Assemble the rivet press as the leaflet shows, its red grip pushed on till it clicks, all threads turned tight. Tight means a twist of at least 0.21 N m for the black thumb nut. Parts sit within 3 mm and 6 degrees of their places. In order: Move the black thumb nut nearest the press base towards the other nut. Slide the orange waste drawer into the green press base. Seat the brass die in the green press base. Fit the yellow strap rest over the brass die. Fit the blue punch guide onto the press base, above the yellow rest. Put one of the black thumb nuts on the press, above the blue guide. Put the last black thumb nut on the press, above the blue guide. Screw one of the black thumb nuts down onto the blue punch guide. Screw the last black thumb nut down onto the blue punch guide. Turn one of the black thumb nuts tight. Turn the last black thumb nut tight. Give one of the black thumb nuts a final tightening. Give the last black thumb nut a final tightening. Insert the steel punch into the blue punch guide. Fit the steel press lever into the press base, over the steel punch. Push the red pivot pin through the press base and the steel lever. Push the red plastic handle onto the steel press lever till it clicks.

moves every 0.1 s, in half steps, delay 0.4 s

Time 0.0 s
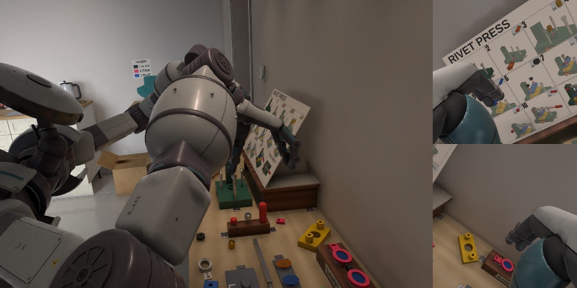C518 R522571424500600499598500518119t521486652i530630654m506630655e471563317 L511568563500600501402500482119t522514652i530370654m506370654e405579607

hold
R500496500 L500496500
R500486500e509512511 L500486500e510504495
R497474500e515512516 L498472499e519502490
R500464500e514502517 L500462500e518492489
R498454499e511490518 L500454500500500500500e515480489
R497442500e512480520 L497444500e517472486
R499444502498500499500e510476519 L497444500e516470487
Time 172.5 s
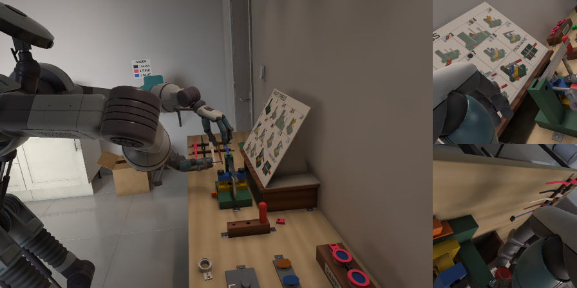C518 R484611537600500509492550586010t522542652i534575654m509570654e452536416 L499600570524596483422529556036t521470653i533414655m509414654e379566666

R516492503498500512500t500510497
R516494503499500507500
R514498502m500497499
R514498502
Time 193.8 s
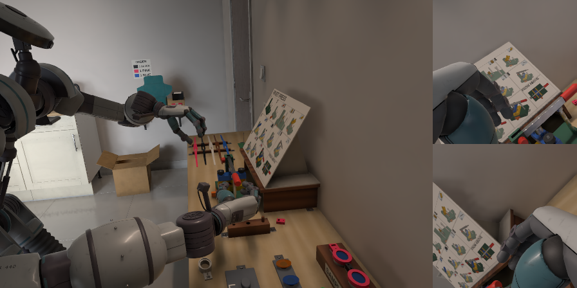C518 R507602458492499600597525508037t522529653i533586654m509587654e381591357 L475585541552584486419554524036t522470653i533414655m509414654e381586657

done
